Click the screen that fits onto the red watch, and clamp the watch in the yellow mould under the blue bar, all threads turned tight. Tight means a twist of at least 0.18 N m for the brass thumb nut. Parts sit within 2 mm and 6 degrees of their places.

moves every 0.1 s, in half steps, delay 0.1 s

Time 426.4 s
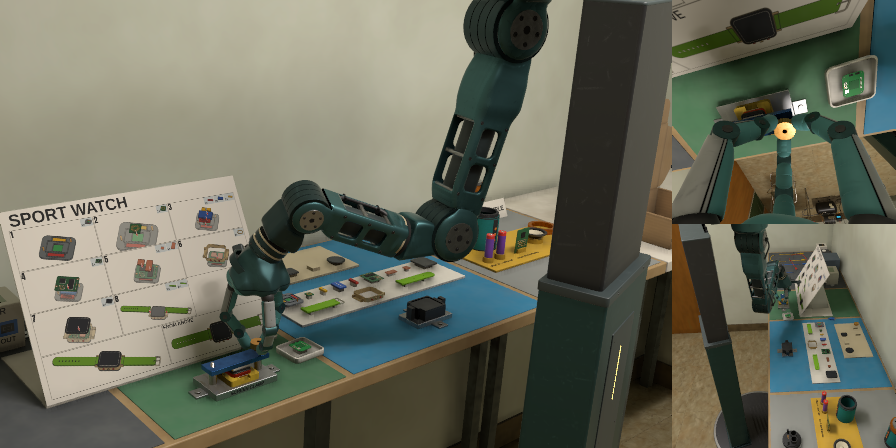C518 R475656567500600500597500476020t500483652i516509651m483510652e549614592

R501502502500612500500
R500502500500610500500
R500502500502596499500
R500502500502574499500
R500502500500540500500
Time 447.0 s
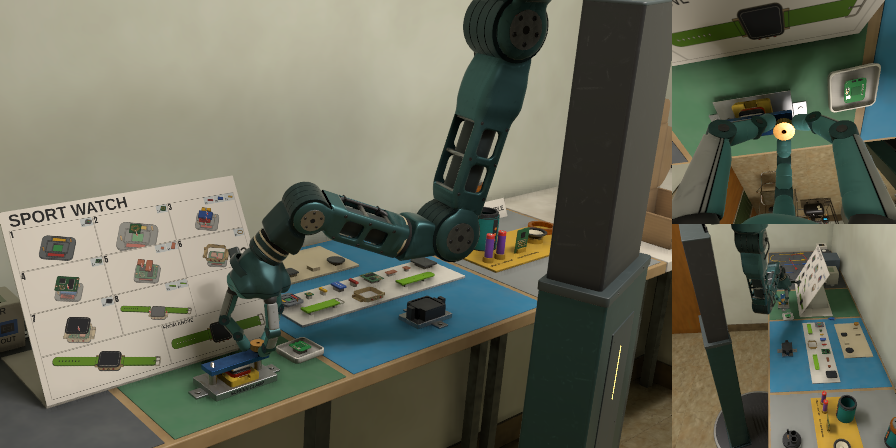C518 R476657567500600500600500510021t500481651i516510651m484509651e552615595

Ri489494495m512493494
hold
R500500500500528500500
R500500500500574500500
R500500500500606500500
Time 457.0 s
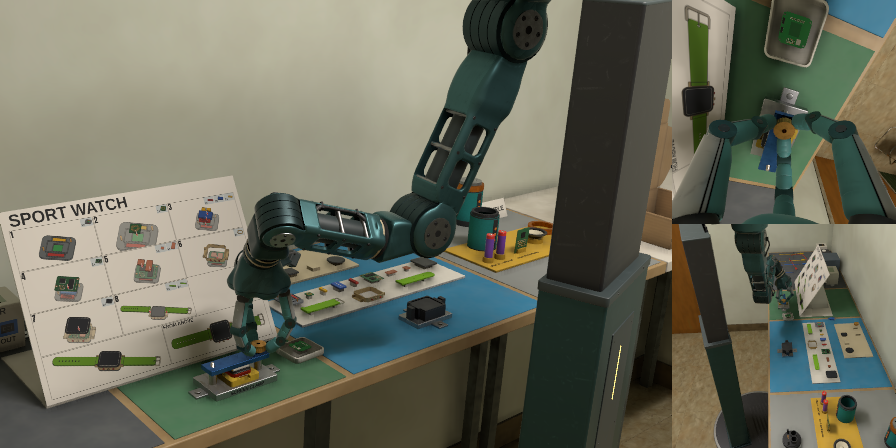C518 R476657567500600500545500411023t500480651i518510652m483510652e540610585

R501500502500384500500
R501500502498380501500t500499501i501501501m499501501
R501500502498382501500t500503499i496498499m504498499
R498500501499436503500t500507497i491495496m509495496
R500500500501530502500t500509496i488493494m512493494
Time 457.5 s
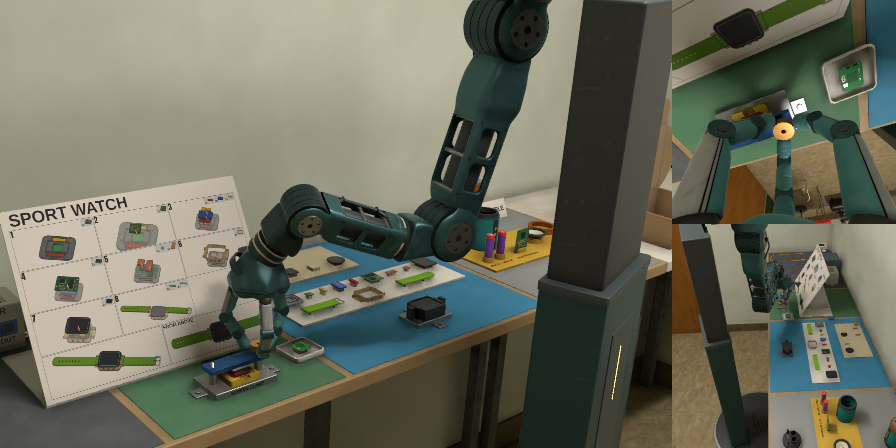C518 R476657567501600500600499492025t500479652i518510651m482510652e551615593

R500500500500596500500t500505498i492495496m510494495
R499498498500616500500i494497497m508496496
R499498498501620502500t500502499i497498499m504498498
R500498500501620502500t500501500i499500500m500500501
R498498501500564500500t500499500i501500500m499501500
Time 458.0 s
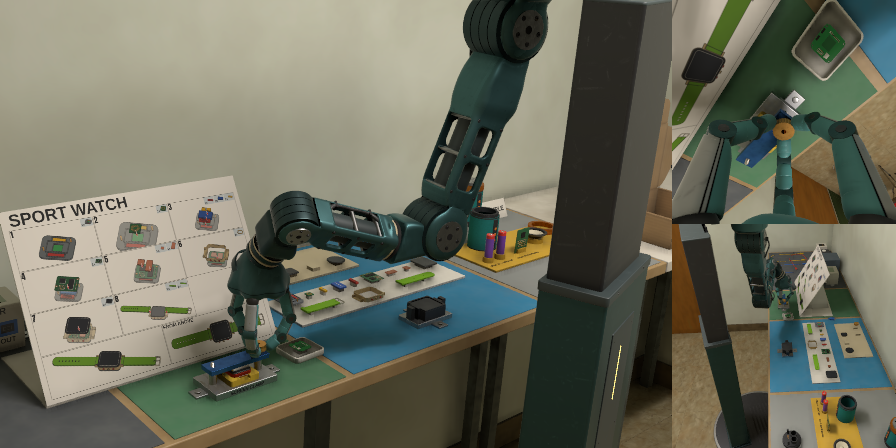C518 R476657567500600500569500427021t500481651i516509651m484509651e544612587

R497500499501470497500
R500500500501404497500
R503500501500384500500
R503500501498382501500t500498501i501501501m498501501
R501500502500382500500t500502500i496498499m504498499
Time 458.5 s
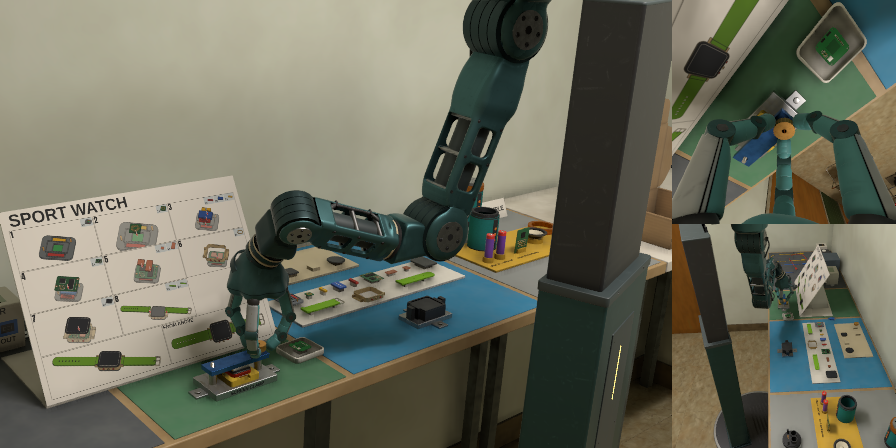C518 R476657567501600500587500450025t500479651i518510651m482510651e547613590

R498500501501436502500t500507497i491495496m509495496
R498500501500532500500t500510496i488493494m512493494
R500500500500596500500t500507497
R500498500501616502500
R500498500501618502500t500503499i495497498m505497498
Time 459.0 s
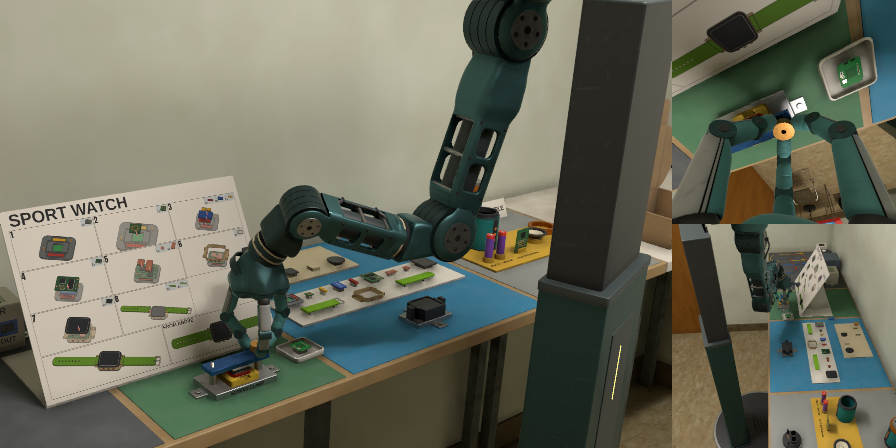C518 R476658567501600500593499465021t500481651i516509651m484509651e549614591

R498498501500620500500t500500499i500500501m499500500
R498498501500566500500t500499500i501500500
R498500501502470499500
R502500499499404498500
R503500501500384500500
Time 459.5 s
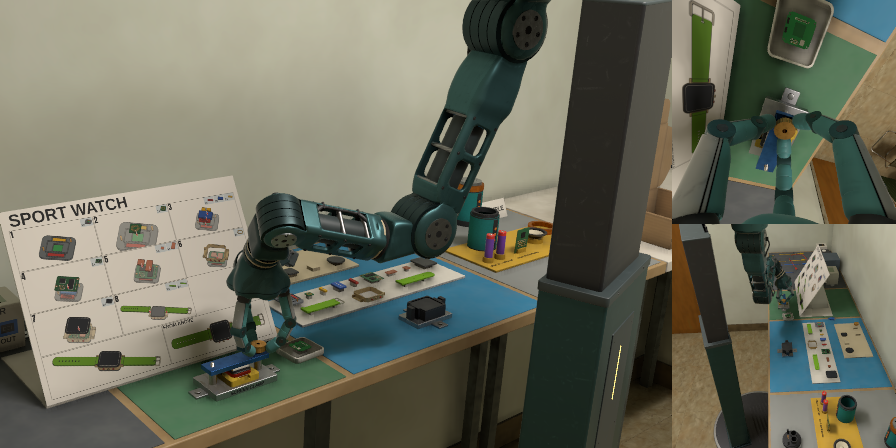C518 R476657567501600500565500424024t500479651i518511652m483510651e544612588

R501500502500382500500t500498501i501501501m498501501
R500500500500382500500t500502500i496498499m503498499
R498500501499408503500t500507497i491495496m509495496
R498500501499456503500t500510496i488493494m512493494
hold
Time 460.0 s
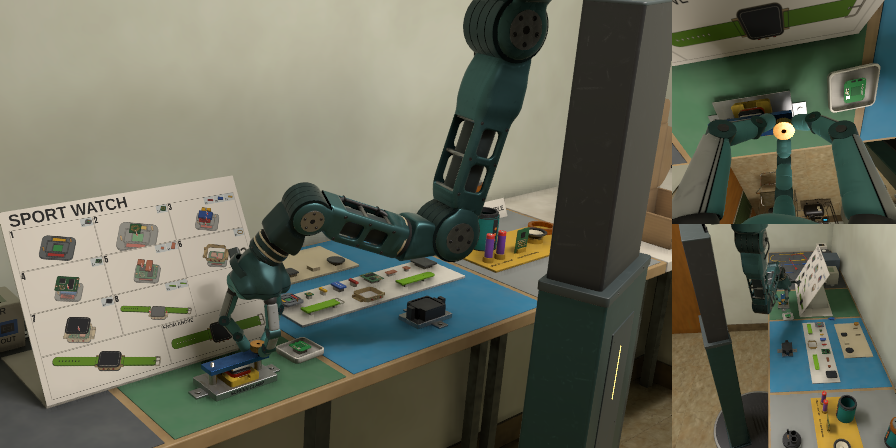C518 R476657567500600501600500507022t500480651i517510651m483510651e552615594

R498498501
Rt500507497
Rm511494495
R498498501500508500500
R500500500500550500500
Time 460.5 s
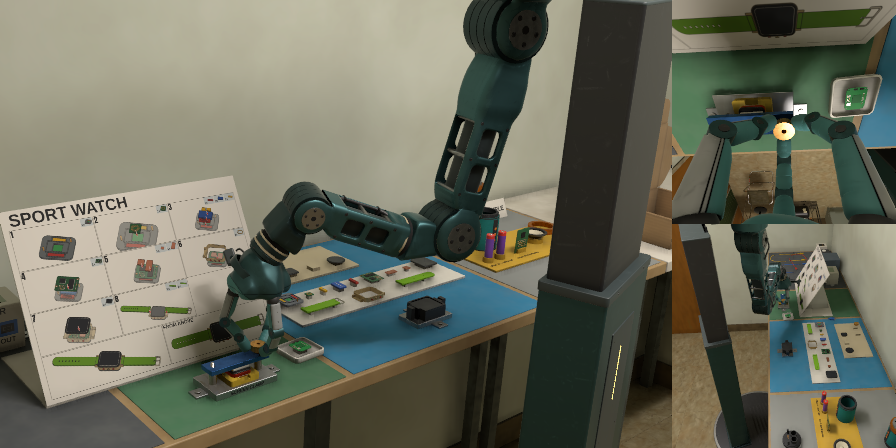C518 R476657567500600501599500512021t500481651i516509651m484509651e552615595

R500500500500594500500
R500500500500614500500
R500500500500618500500t500505498i492496496m508496496
R498498501500620500500t500502499i497499499m503498499
R498498501501602502500t500500499i501500500m500500499
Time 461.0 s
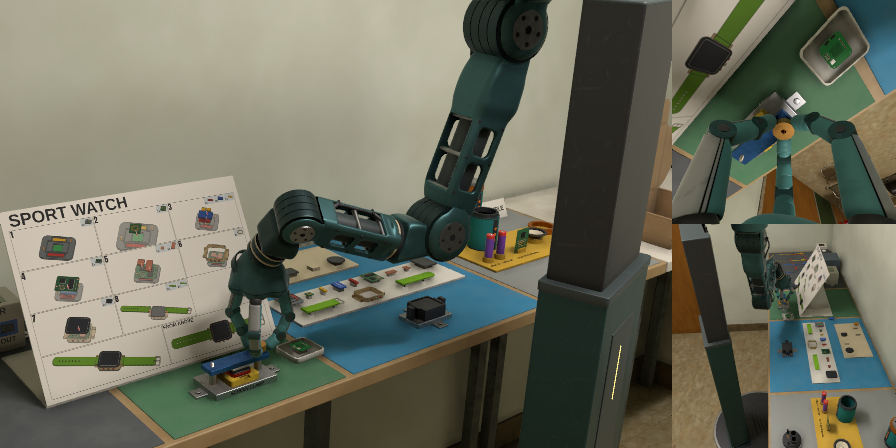C518 R476657567500600500577500436021t500480651i516509651m484509651e545613588

R498500501502518499500t500499500i501501500m499500500
R499500498501430497500
R502500499499390498500
R503500501498384501500t500497501i502501501m500500501
R501500502498382501500t500500501i499499500m501499500
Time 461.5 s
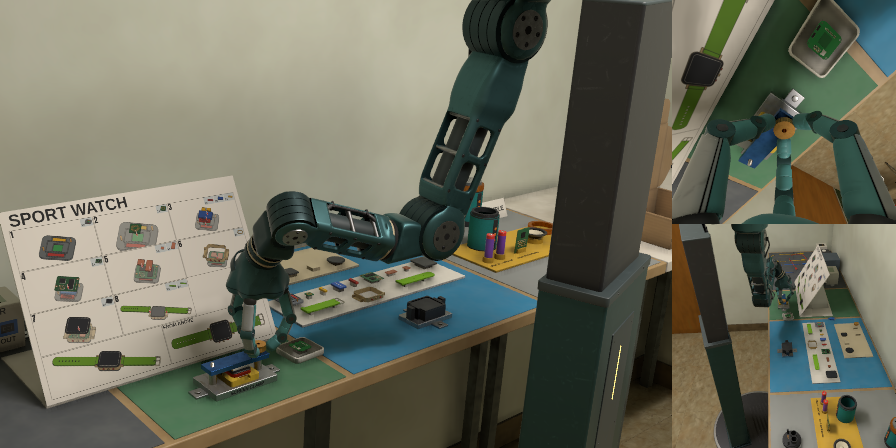C518 R476657567501600501580499440024t500479651i518510651m483510651e545613588

R498500501498390501500t500505498i493496497m506496497
R498500501499432503500t500510496i488493494m511493494
R498500501501476502500t500509496i488493494m511493494
hold
hold
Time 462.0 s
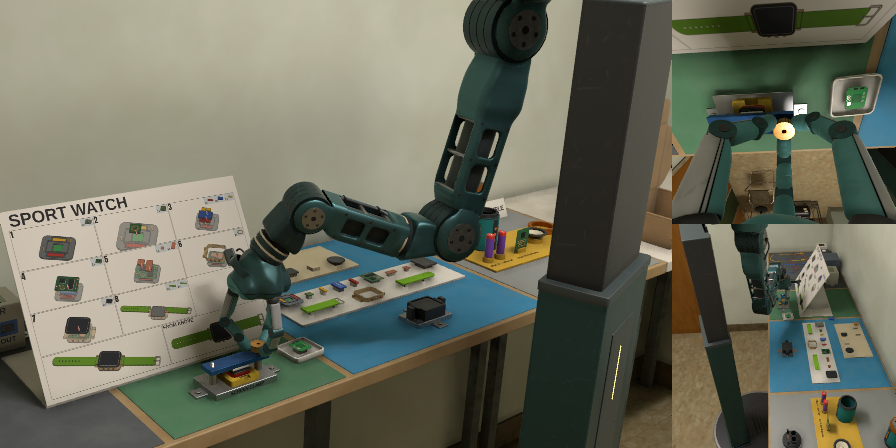C518 R476657567500600501599500511020t500481651i516509651m484509651e552615595

Rt500506498
Rt500509496i486492492m514492492
Rt500518490i475486483m525486483
Rt500524485i468482475m532482475
Rt500524485
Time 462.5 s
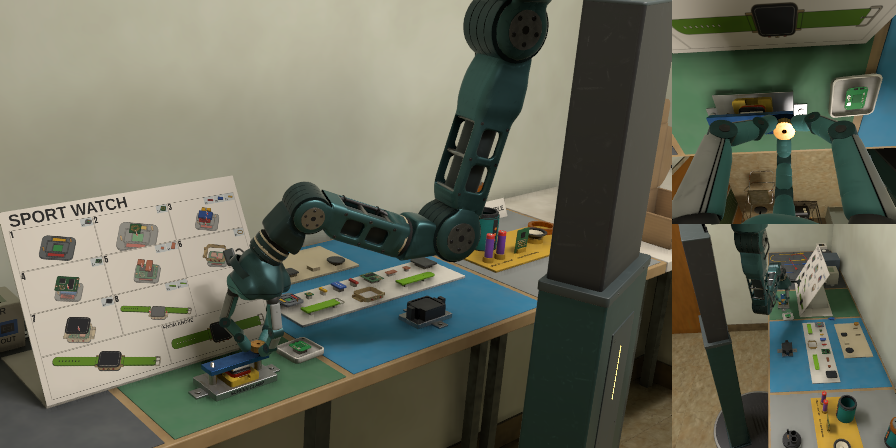C518 R476658567500600501599500511018t500483650i516509650m485509650e552615594

Rt500524486
Ri468482476
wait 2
R500498500500542500500
R500498500500586500500
R500498500500602500500
R500498500501596502500
R500498500501562502500
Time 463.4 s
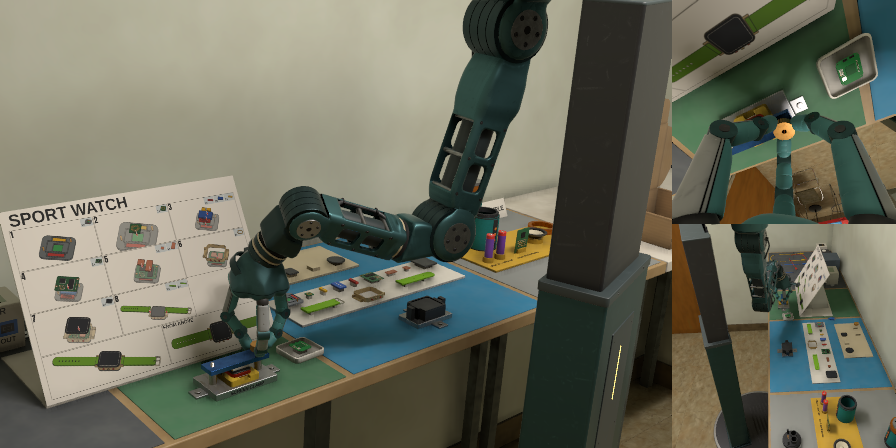C518 R476658567501600500593499462018t500483650i516509650m485509650e548614591

hold
R500498500500506500500
hold
hold
hold
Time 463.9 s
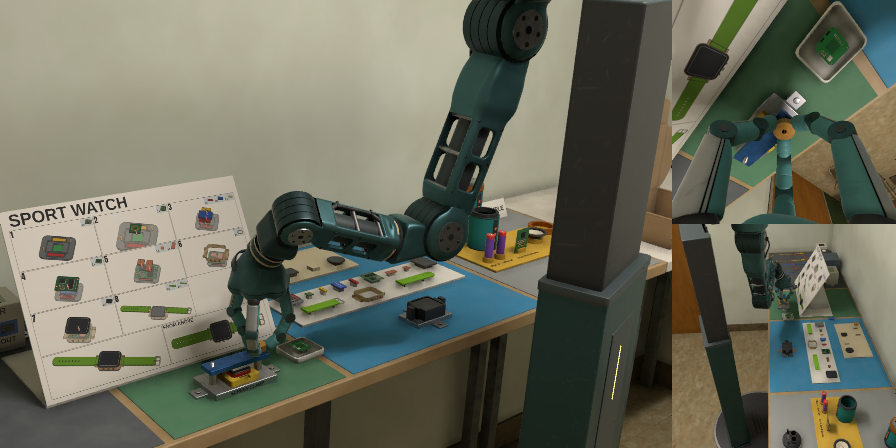C518 R476657567500600501580500439019t500482650i516509650m485509650e546613588

hold
R500496500
hold
Ri468483475m532483475
hold
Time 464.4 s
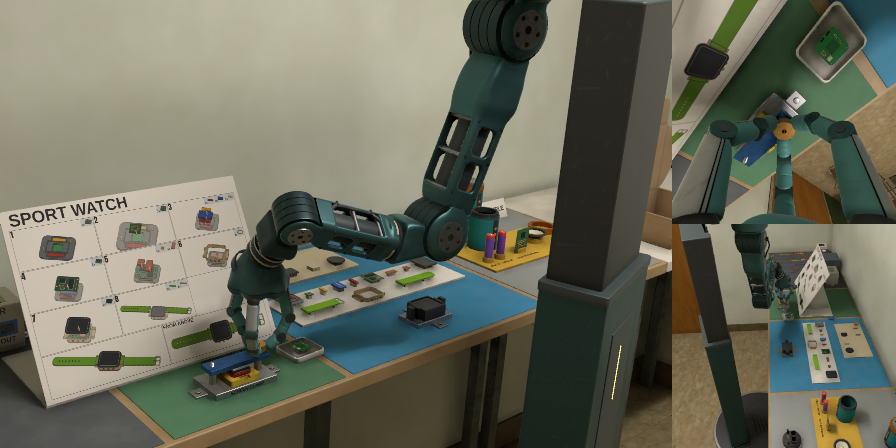C518 R476657567500600501579500439019t500483650i516509650m485509650e546613588

Ri468483475m532483475
Ri468483475m532483475
Ri468483475m532483475
Ri468483475m532483475
R500496500500526500500i468483475m532483475
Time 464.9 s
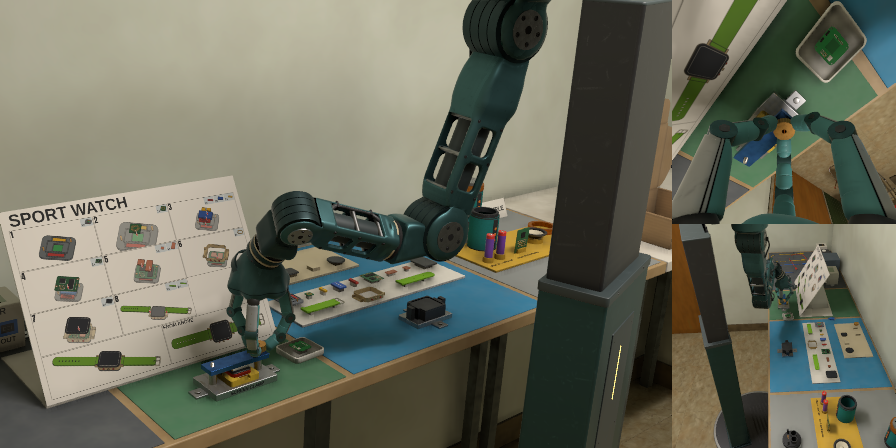C518 R476657567500600501579500439018t500483650i516509650m485509650e546613588

R500496500500566500500i468483475m532483475
R500496500500570500500i467483475m532483475
R501498502500540500500i467482474m531484476
Ri467483475m531484477
Rt500524486i467483475m531484477
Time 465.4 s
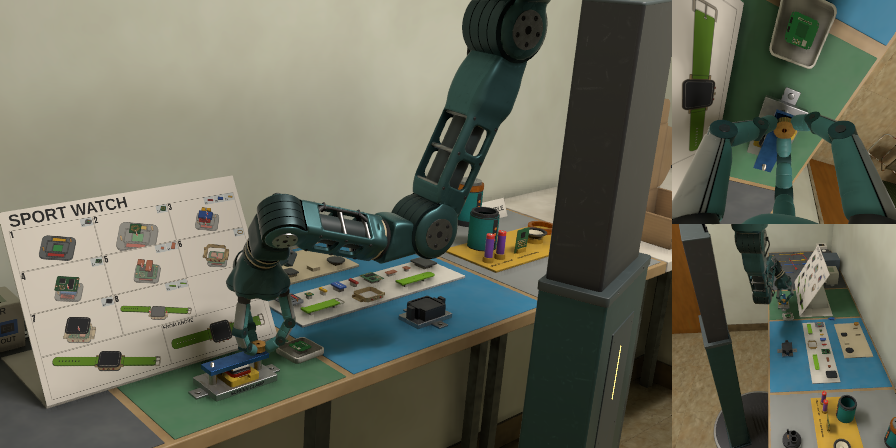C518 R475657567500600500551500414018t500482650i516509650m486508650e541610585

Ri467483475m531484476
Ri467483475m531484476
Ri467483475m531484476
Rt500513494i482490490m517491490
Rt500501500i499500500m501500500
R501496502t500499500i501500500m499500500
